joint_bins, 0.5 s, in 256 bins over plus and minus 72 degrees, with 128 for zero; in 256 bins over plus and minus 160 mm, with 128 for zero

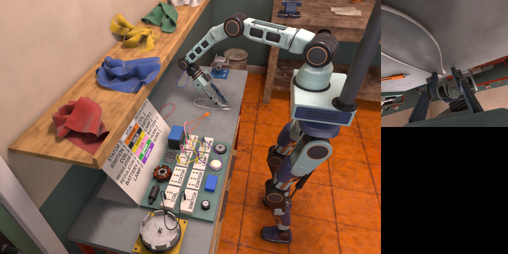R joints 19 80 6 58 -5 92 4, 421 -112 825, -74 22 -64, -29 -96 1, 42. Torso joints 435. Base. Camera 244 1104 1721, 21 -72 -66, -97 -25 -3

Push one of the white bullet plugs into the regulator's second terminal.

128 128 128 128 128 128 128 78 128 128 128 128
